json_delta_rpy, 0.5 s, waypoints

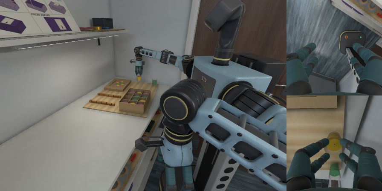R 360 -726 113, 0 0 -100, -33 -94 0, 21, tips 19 -18 130, 19 19 130, -19 19 131, -19 -18 130. L 331 329 209, 0 0 -100, 0 -100 0, 76, tips 19 46 131, 19 -46 131, -19 -46 131, -19 46 131. Base. Camera 423 533 555, -7 -87 -48, -100 8 1

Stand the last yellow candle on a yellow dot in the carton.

{"right": {"position": {"x": 21.2, "y": 80.3, "z": 59.2}, "rotation": {"roll": -0.1, "pitch": 0.0, "yaw": 0.0}, "grip": 0.05, "thumb": {"thumb_x": -1.0, "thumb_y": 15.0, "thumb_z": -6.0}, "index": {"index_x": 0.0, "index_y": -23.0, "index_z": -10.0}, "middle": {"middle_x": 0.0, "middle_y": -23.0, "middle_z": -11.0}, "ring": {"ring_x": 0.0, "ring_y": 22.0, "ring_z": -10.0}}, "left": {"position": {"x": 0.0, "y": 0.5, "z": -0.1}, "rotation": {"roll": -0.1, "pitch": -0.1, "yaw": 0.0}, "thumb": {"thumb_x": 0.0, "thumb_y": -0.2, "thumb_z": 0.0}, "index": {"index_x": 0.0, "index_y": 0.3, "index_z": 0.0}, "middle": {"middle_x": 0.0, "middle_y": -0.6, "middle_z": 0.3}, "ring": {"ring_x": 0.0, "ring_y": 0.3, "ring_z": 0.0}}}
